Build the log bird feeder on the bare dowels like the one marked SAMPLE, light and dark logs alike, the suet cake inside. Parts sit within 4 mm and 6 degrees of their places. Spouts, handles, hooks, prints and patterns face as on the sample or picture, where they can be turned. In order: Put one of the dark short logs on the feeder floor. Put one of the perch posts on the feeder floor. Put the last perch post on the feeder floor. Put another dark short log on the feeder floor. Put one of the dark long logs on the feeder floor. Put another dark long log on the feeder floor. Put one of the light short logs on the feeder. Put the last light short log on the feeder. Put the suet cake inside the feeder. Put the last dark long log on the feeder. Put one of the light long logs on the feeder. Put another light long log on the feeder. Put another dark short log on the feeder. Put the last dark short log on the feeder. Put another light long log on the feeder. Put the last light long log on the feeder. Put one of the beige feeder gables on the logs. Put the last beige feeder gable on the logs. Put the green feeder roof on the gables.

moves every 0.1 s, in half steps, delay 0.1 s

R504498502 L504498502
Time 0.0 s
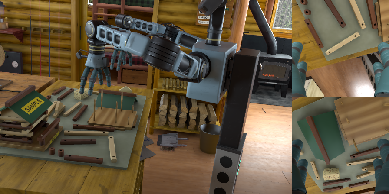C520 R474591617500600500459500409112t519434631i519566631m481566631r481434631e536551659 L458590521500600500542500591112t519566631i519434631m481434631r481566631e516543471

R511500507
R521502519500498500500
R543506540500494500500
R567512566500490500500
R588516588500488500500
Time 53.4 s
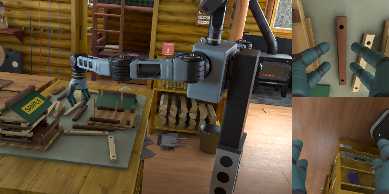C520 R604624744500600500520500402112t519434631i519566631m481566631r481434631e648568681 L426639590500600500401500511032t519524631i519476631m481476631r481524631e482576538

hold
hold
hold
L503510497
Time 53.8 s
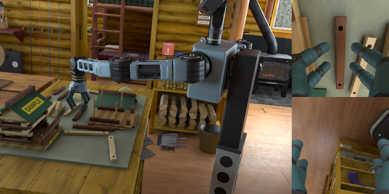C520 R604624744500600500520500402112t519434631i519566631m481566631r481434631e648568681 L425640590500600501400500510032t519524631i519476631m481476631r481524631e482576538

L503524497500502500500
L503544497
L503556497
L502552499
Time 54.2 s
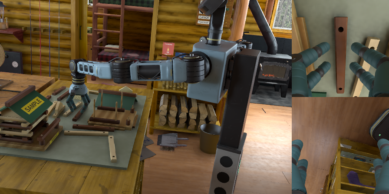C520 R604624744500600500520500402112t519434631i519566631m481566631r481434631e648568681 L426646590500600500401500511032t519524631i519476631m481476631r481524631e483579540

L502540499498500501500
hold
L502510496
hold
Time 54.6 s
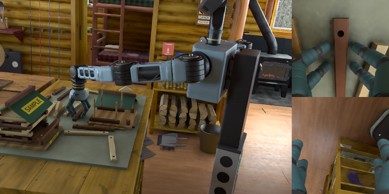C520 R604624744500600500520500402112t519434631i519566631m481566631r481434631e648568681 L426651590499600500401499511032t519524631i519476631m481476631r481524631e484581542

hold
hold
L502502496t500494500i500506500m500506500r500495500
L502504496t500497500i500503499m500503499r500498500
Lt500494499i500511497m500511497r500490498
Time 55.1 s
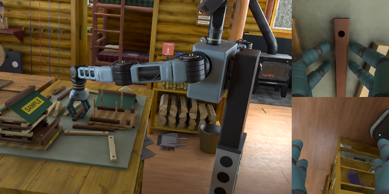C520 R604624744500600500520500402112t519434631i519566631m481566631r481434631e648568681 L426651590500600500401500511025t519520631i519480631m481477631r481521631e484581542

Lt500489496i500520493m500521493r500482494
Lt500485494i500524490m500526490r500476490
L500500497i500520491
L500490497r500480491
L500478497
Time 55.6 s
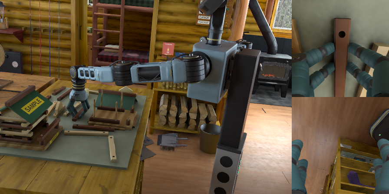C520 R604624744500600500520500402112t519434631i519566631m481566631r481434631e648568681 L426651590499600500401499511016t519517630i519485630m481484629r481517630e484581542

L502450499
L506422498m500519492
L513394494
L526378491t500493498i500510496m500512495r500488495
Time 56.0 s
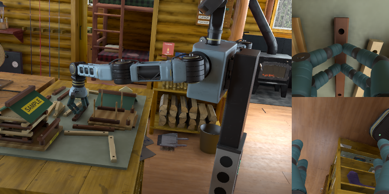C520 R604624744500600500520500402112t519434631i519566631m481566631r481434631e648568681 L426644590499600500401499511000t519509626i519497625m481495626r481506626e482577538

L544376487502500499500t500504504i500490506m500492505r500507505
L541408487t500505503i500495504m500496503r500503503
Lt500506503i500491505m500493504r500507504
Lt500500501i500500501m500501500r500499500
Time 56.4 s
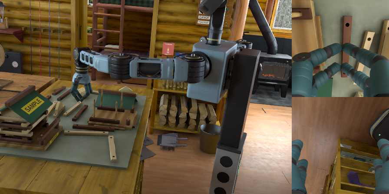C520 R604624744500600500520500402112t519434631i519566631m481566631r481434631e648568681 L431626589499600500401499510004t519512630i519492629m481491629r481509629e481570529

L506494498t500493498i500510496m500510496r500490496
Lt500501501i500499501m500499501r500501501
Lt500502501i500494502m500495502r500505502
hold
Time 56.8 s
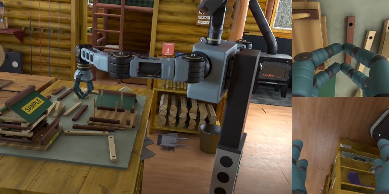C520 R604624744500600500520500402112t519434631i519566631m481566631r481434631e648568681 L432625589500600500401500511004t519512631i519492630m481491630r481510630e481570529

L500502497t500509500i500487501m500488501r500511501
L493514498t500511501i500487501m500487501r500513501
L483530501t500509500
L470556501500502500500t500505500i500494500r500506500
